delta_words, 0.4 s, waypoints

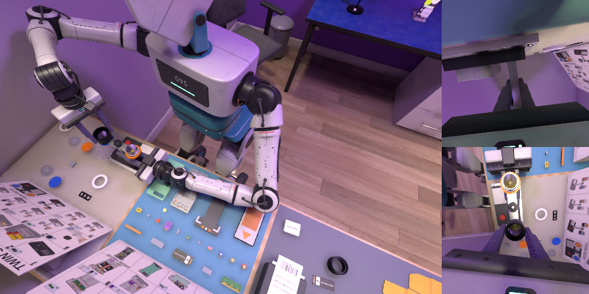R -410 650 420, 0 100 -1, -64 -1 -77, 53. L -364 741 398, -89 8 44, -44 0 -90, 20. Base. Camera 826, 1 87 49, 100 -2 0

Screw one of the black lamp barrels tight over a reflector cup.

R left 1 down 1 away 1 cw 54 close 9 L right 1 down 5 near 1 tipright 1 close 5 B500500500
